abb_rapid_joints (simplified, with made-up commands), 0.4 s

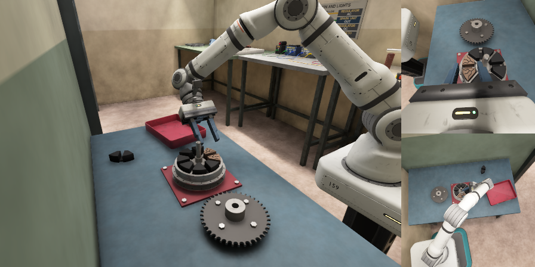R joints 49 41 87 33 91 34, 470 -288 116, 6 76 -64, 100 -8 0, 43. Torso joints 386. Camera 790 213 425, -45 -78 -44, -86 51 -1
MoveAbsJ [49.1,41.3,87.2,33.1,91.0,34.2], v10, fine, tool0;
g_MoveTo 43.2;
Set_torso [385.7];

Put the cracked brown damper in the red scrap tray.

MoveAbsJ [48.4,41.8,89.8,33.6,88.2,33.1], v60, fine, tool0;
